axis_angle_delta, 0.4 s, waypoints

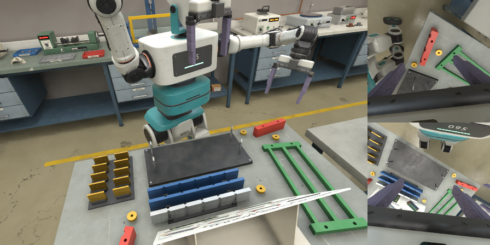R 300 -52 1240, 0 0 -100, 0 100 0, 128. L 403 300 1008, 3 -29 -96, 97 26 -5, 128. Base. Camera 824 -507 1464, -68 44 -59, 57 82 -4

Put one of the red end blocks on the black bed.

right position: 0.0 0.0 0.0
left position: 0.1 -3.4 -0.8; rotation: 0.49 -0.07 -0.87 26.5
base: 0.0 0.0 0.0
